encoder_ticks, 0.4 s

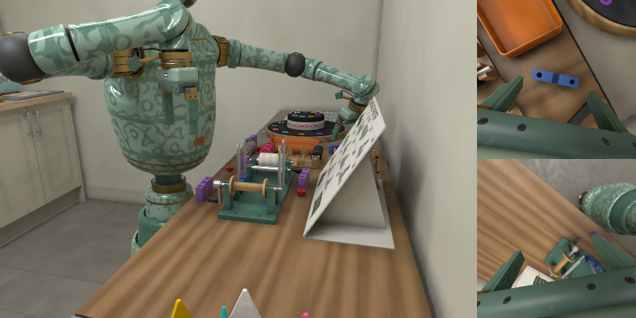R joints 99 76 -77 128 -125 126 -56, 363 -330 260, 0 0 -100, -90 43 0, 110. L joints 84 44 -92 54 124 -122 26, 509 453 75, -37 20 -91, 45 89 1, 102. Torso joints 320. Base. Camera 883 -932 424, -50 81 -30, 85 52 -3
3172,2915,1177,3509,620,3485,1413,110,3003,2543,1002,2660,3453,659,2349,102,320,0,0,2048

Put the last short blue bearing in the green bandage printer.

3172,2916,1177,3509,620,3485,1413,110,2951,2561,1013,2672,3405,729,2311,102,320,0,0,2048
